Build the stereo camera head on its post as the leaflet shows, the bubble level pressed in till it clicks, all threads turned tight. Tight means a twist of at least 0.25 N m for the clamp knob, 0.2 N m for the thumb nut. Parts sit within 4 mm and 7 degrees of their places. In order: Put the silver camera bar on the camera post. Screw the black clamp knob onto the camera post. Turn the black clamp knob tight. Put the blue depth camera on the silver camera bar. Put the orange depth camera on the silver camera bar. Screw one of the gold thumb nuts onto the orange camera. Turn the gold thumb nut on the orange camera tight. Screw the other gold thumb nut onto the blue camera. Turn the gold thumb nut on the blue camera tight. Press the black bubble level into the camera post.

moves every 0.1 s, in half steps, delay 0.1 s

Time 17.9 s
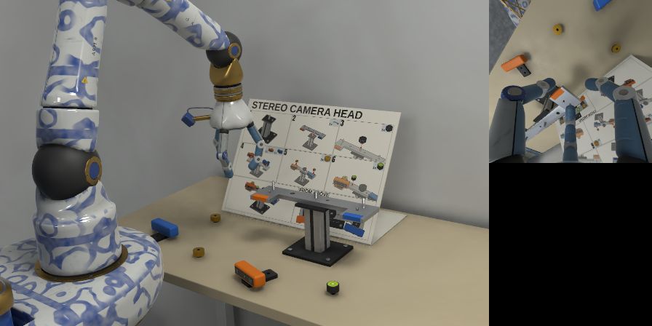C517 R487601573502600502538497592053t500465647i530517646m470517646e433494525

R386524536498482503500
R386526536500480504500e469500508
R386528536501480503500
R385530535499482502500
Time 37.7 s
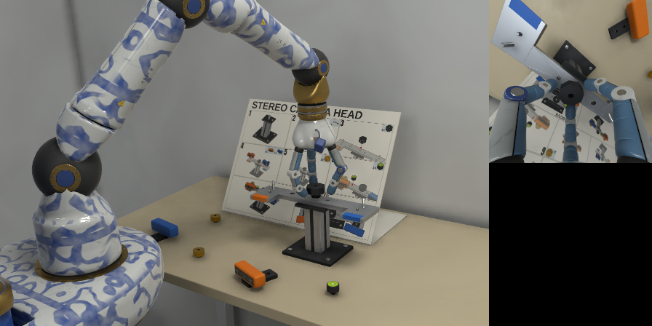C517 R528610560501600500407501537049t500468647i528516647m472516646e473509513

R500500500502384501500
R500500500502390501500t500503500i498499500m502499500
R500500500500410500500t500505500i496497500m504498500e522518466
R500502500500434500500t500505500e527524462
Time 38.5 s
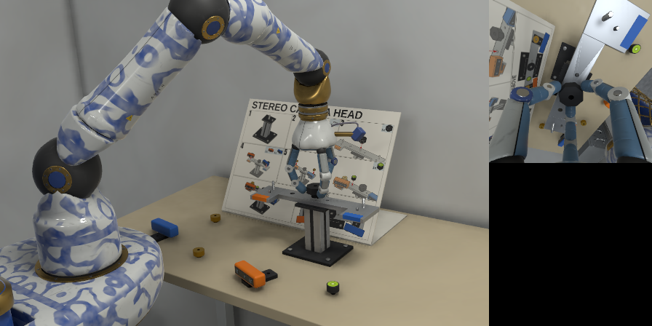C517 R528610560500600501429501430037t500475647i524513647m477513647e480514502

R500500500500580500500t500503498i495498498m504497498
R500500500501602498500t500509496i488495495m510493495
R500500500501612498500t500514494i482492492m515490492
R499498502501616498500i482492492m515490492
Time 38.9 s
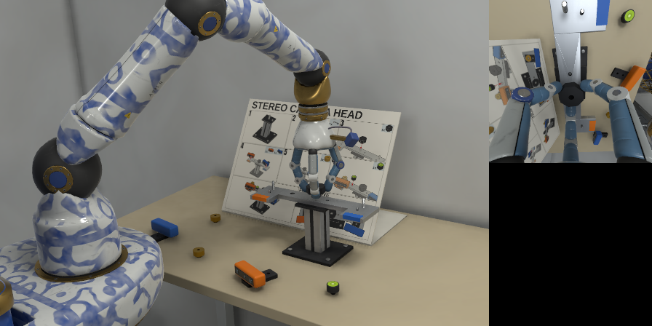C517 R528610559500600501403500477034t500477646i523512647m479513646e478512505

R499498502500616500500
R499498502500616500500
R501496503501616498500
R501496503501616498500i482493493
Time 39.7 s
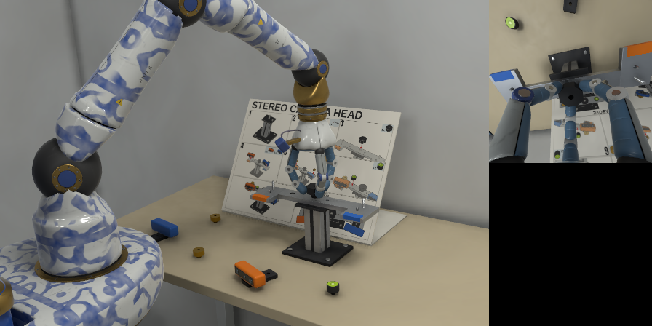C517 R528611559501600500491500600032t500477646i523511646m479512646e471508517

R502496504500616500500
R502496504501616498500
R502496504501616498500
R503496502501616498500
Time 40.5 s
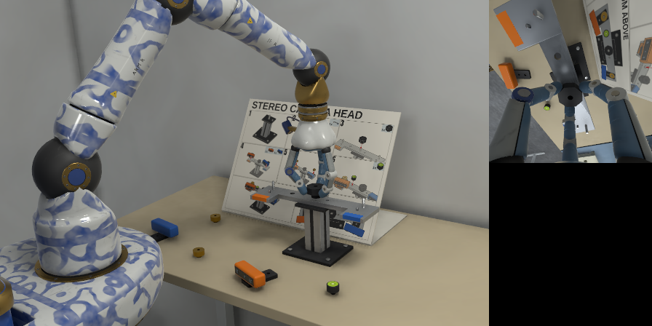C517 R528611560499600499600501495032t500477646i521512646m477511647e465508527

R503496499500614500500
R502496501500614500500i485493493m518492492
R500496500501616498500
R500496500501614498500
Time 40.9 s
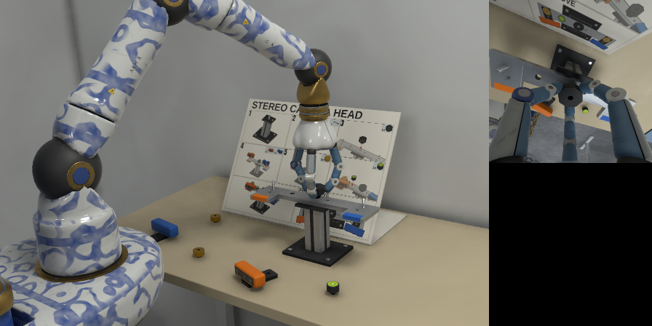C517 R528611560498600500562501421032t500477646i521513646m477512647e463509532

R500496500500614500500
R500496500500616500500
R500494500498616499500
R499494502500614500500
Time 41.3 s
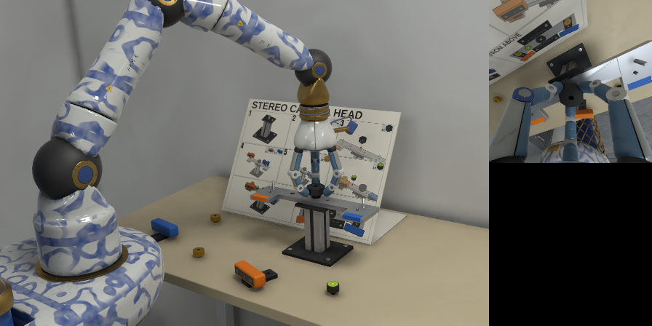C517 R528611559499600501481501402032t500478646i521513646m478513647e460510537

R499496502501614498500
R497494501501612498500t500511495i483492492m517489491
R496494502500592500500
R498494503500566500500e484516535
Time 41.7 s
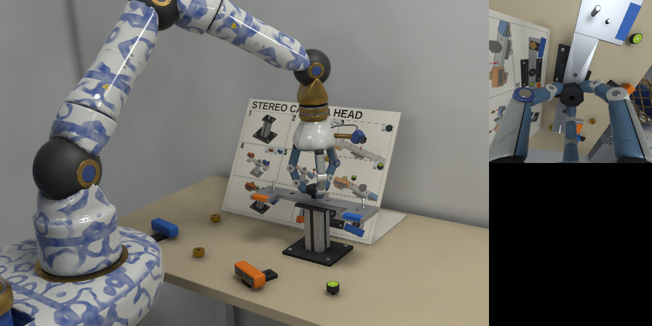C517 R528611559500600501414501449033t500478646i522512647m479513647e457512543

R498494503500536500500
hold
hold
R500500500500500500500i480494492m515488492
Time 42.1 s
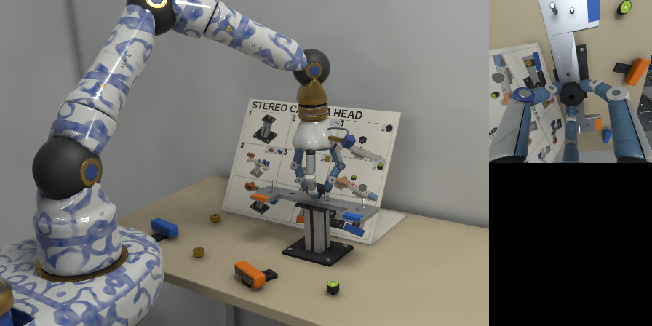C517 R528611559500600501402500478033t500478646i523512647m480513646e455514548

hold
hold
R499498502
R500500500500500500500
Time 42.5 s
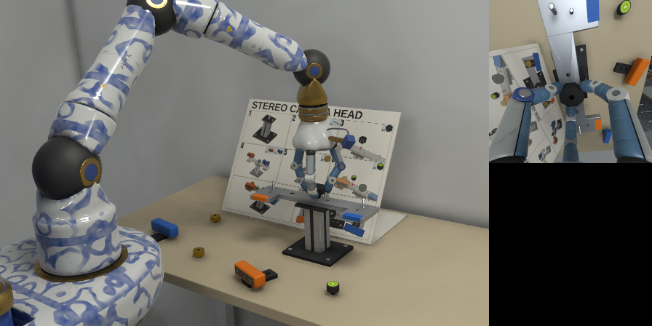C517 R529611559500600501402500479032t500478646i522512647m479513646e455514548

hold
hold
hold
Rt500511496i483494493m515490492
Rt500505498i491497497m508495497
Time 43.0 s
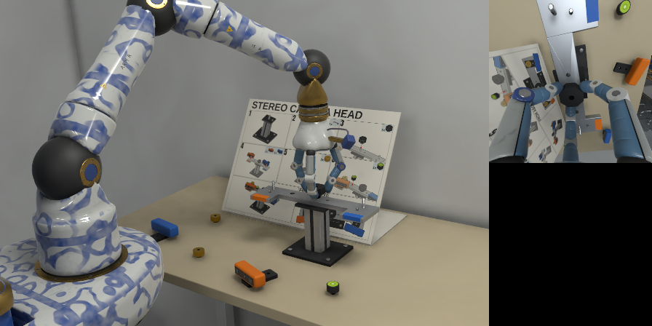C517 R529611559500600501402500480034t500477646i523513647m478514647e455514548

Rt500499500i500500501m501500500
Ri501500500m499500500
Rt500498500i501501500m499500500
Rt500498500i501501500m498501500
Rt500497500i502502500m497501500
Rt500493500i505503499m495503500
Rm496502500
Ri502501500
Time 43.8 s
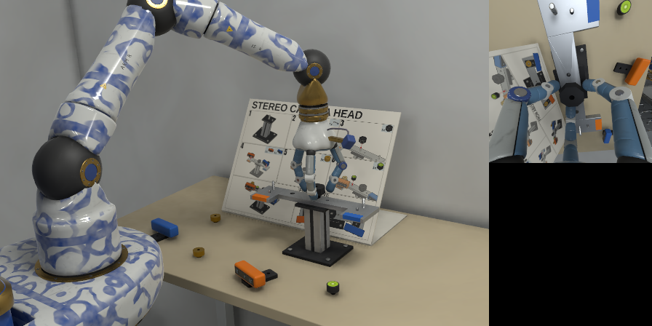C517 R529611559500600501402500479045t500471646i527516647m473516647e455514548

Rt500498500
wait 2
R499498502500482500500
R498494503500458500500
R499494502500432500500
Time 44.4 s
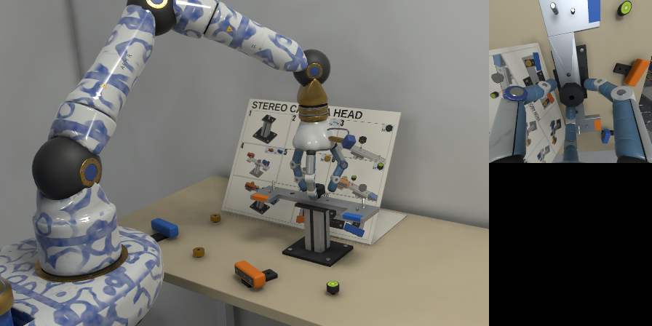C517 R528611559500600501403500474049t500468646i528516647m472517647e455514548

R500496500500406500500
R500498500500390500500
R500500500500386500500
R500500500499384502500
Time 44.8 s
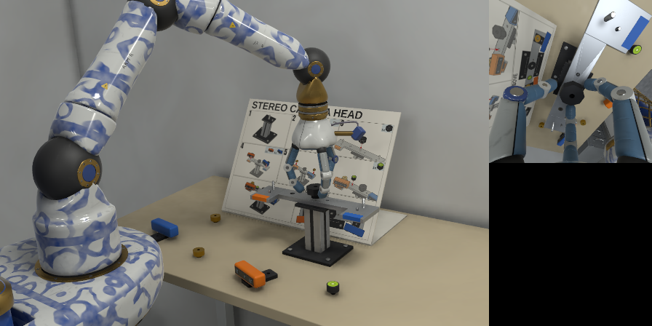C517 R528611560500600501430501428049t500468646i528516647m472517647e457511543

R500500500499384502500
R501500498500386500500
R501500498500386500500
R500500500500386500500
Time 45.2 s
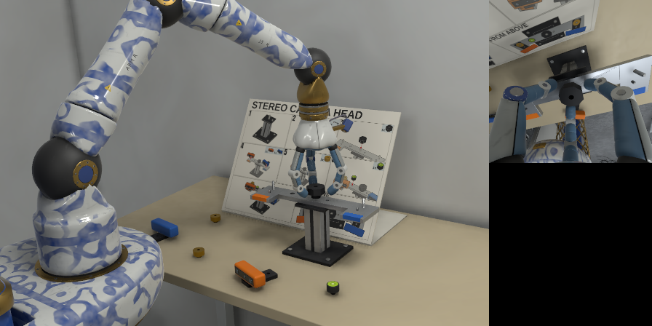C517 R528611560499600500519500402049t500468646i528516647m472517647e460510537

R500500500499386502500
R500498500499386502500
R500498500500386500500
R500500500500384500500
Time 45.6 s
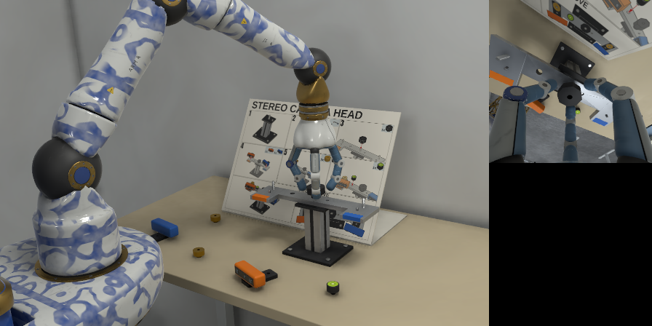C517 R528611559499600499581500441049t500468646i528516647m472517647e463509532

R500500500499386502500
R500500500499386502500
R501500498499386502500
R499500497499386502500
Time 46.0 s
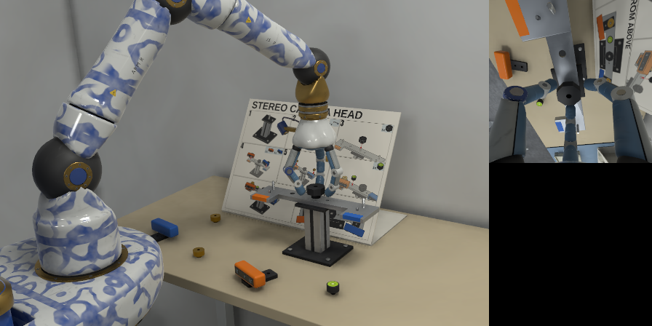C517 R528611560500600499595500532049t500468646i528516647m472517647e465508527

R500500500499386502500
R500500500500384500500
R500500500500384500500
R500500500499386502500
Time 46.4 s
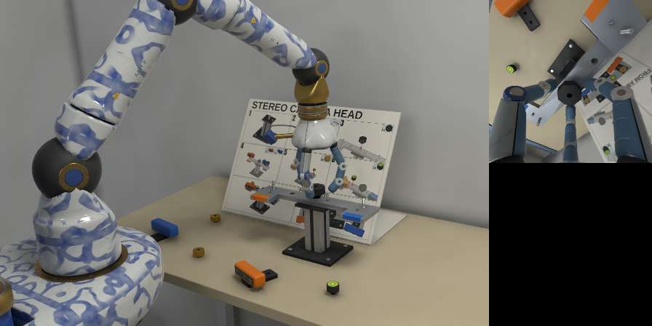C517 R528611560501600499538500593049t500468646i528516647m472517647e468508522

R500500500499386502500
R500500500499386502500
R498500499499386502500
R501502498500386500500
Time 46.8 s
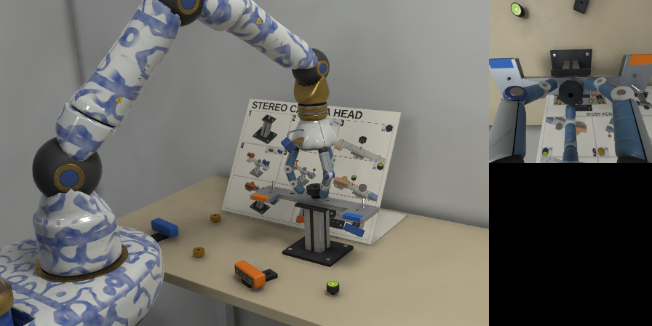C517 R528611560501600500455501589049t500468646i528516647m472517647e471508517

R501500498500384500500
R500500500499384502500
R500500500499386502500
R500502500500386500500
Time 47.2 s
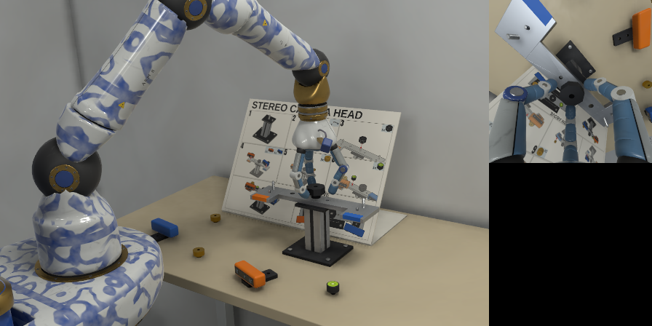C517 R528610559501600500406501534049t500468646i528516647m472517647e474509512

R500500500502386501500i499499500m501499500e520514465
R498500499499402502500t500505500i495497500m505497500
R501500498499424502500e520516470
R500500500500452500500t500505500i495497500m505497500
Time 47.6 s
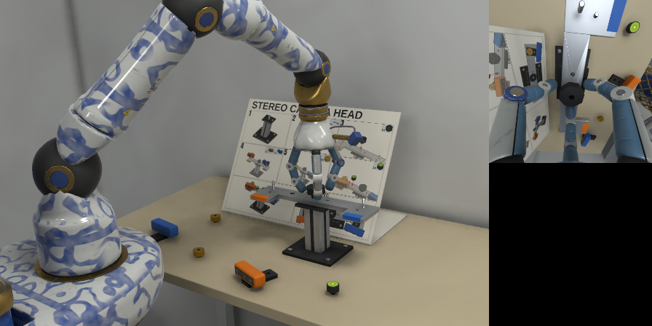C517 R528611559500600501416500446046t500469646i527515647m473516647e478512506

Rt500505500i495497500m505497500e510508485
R500500500500512500500t500505500i495497499m501500499e509508487
R500500500500538500500t500505500i499500499
R500500500500568500500t500501500i497499499m504498499e494494506
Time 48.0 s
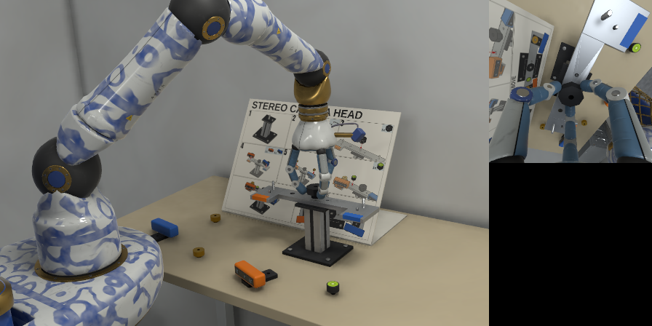C517 R528610559500600501426500432036t500475647i523512647m476513647e481514502

R499500502501596498500t500505498i491496497m511492496
R500500500501610498500t500510495i483492493m516491494
R500500500501614498500t500513494i480490491m517490492e476482534
R500498500500616500500
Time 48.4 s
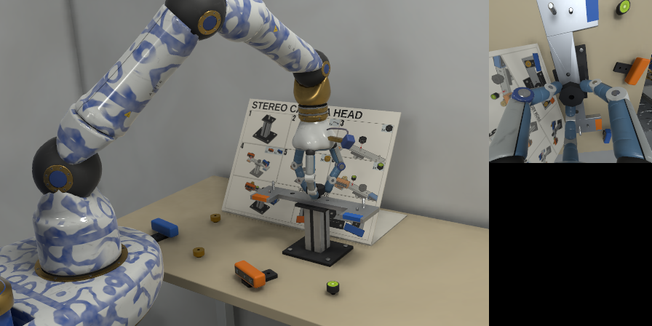C517 R528611560501600501402501479033t500477647i523512647m478513647e478512505

R499498502500616500500
R499498502501614498500
R499498502501614498500i481492492
R499498502501616498500
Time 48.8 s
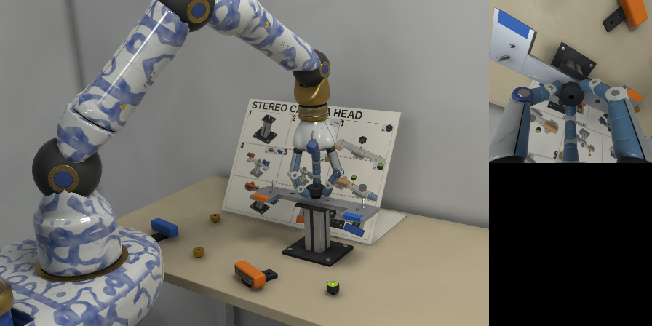C517 R528611559501600500427500569032t500477646i523511647m479512646e474509512

R501498503500616500500
R501496503500614500500
R501496503501614498500
R501496503499614497500
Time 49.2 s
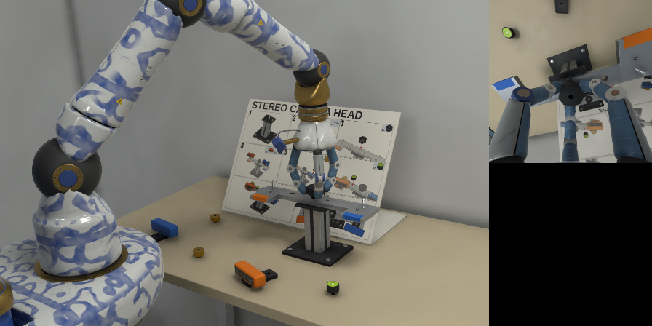C517 R528611559500600499504501600032t500477646i523511647m479511646e471508518

R501496503501614498500m516493493
R502496504501614498500
R502496504501616498500
R502496504500614500500
